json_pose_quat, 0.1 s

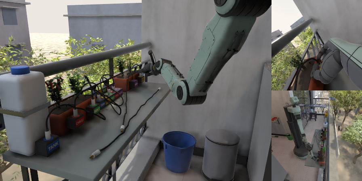R 805 -371 90, 88 26 -41, 28 -96 0, 8, tips 22 37 129, 24 76 131, 8 52 90, -13 48 80. Base. Camera -155 613 371, 68 -68 -28, -70 -71 0
{"arm": {"position": [0.805, -0.371, 0.090], "rotation": [0.079, -0.830, -0.118, -0.539], "gripper": 0.008, "thumb": [0.022, 0.037, 0.129], "index": [0.024, 0.076, 0.131], "middle": [0.008, 0.052, 0.090], "ring": [-0.013, 0.048, 0.080]}, "base": [0.000, 0.000, 0.000]}

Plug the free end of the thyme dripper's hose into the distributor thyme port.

{"arm": {"position": [0.799, -0.372, 0.090], "rotation": [0.081, -0.830, -0.119, -0.539], "thumb": [0.023, 0.037, 0.129], "ring": [-0.013, 0.049, 0.080]}}
